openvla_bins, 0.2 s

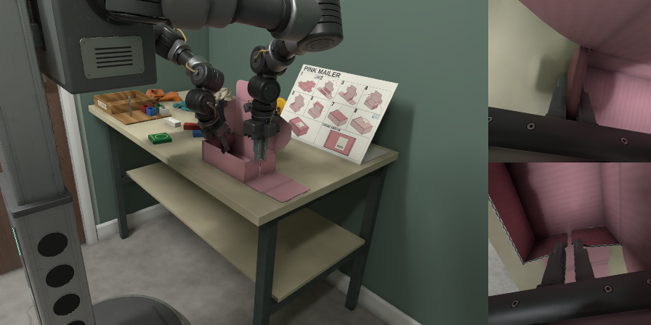R 49 -19 1110, -3 90 43, 74 -27 62, 13. L -69 -53 1281, 33 67 67, 67 33 -66, 9. Base. Camera 521, 3 -91 -42

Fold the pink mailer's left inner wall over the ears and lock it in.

128 128 128 128 128 128 32 128 128 128 129 128 129 50 128 128 128
